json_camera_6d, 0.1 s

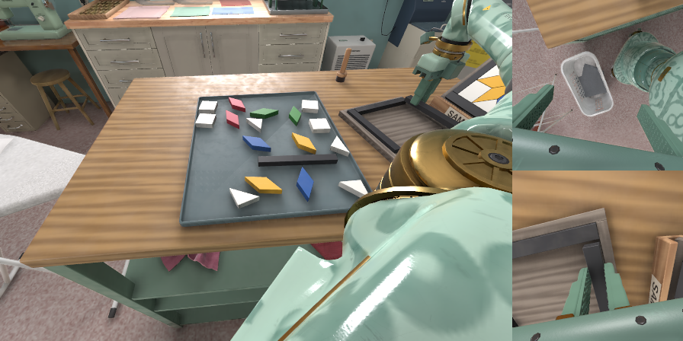R 469 -205 621, 1 67 74, 94 -27 23, 19. L -274 62 145, 0 66 75, 91 32 -28, 110. Base. Head -50 48. Camera 1310, 0 -67 -74
{"right": {"position": [0.469, -0.205, 0.621], "rotation": [-0.352, -0.691, 0.632, 0.936, -0.266, 0.231], "gripper": 0.019}, "left": {"position": [-0.274, 0.062, 0.145], "rotation": [0.425, -0.679, 0.599, 0.905, 0.319, -0.281], "gripper": 0.110}, "base": [0.000, 0.000, 0.000], "head": [-0.873, 0.837]}

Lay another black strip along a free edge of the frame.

{"right": {"position": [0.469, -0.203, 0.624], "rotation": [-0.353, -0.691, 0.631, 0.936, -0.266, 0.231], "gripper": 0.015}, "left": {"position": [-0.274, 0.062, 0.145], "rotation": [0.425, -0.679, 0.599, 0.905, 0.319, -0.281], "gripper": 0.110}, "base": [0.000, 0.000, 0.000], "head": [-0.872, 0.837]}
